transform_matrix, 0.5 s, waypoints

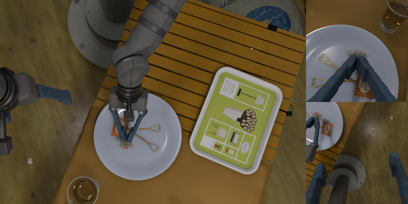R 557 -161 311, 0 0 -100, 17 -99 0, 124. L 632 12 78, 66 -17 -73, -26 -97 0, 0. Camera 686 85 959, -16 2 -99, 12 99 0
right matrix: 0.985 0.170 0.000 0.557 0.170 -0.985 0.000 -0.161 0.000 0.000 -1.000 0.311; gripper: 0.124
left matrix: 0.706 -0.255 0.660 0.632 -0.188 -0.967 -0.172 0.012 0.682 -0.002 -0.731 0.078; gripper: 0.000

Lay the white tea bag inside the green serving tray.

right matrix: 0.984 0.179 0.009 0.557 0.179 -0.984 0.000 -0.159 0.009 0.002 -1.000 0.308; gripper: 0.110
left matrix: 0.755 -0.145 0.639 0.597 -0.109 -0.989 -0.097 0.144 0.646 0.003 -0.763 0.082
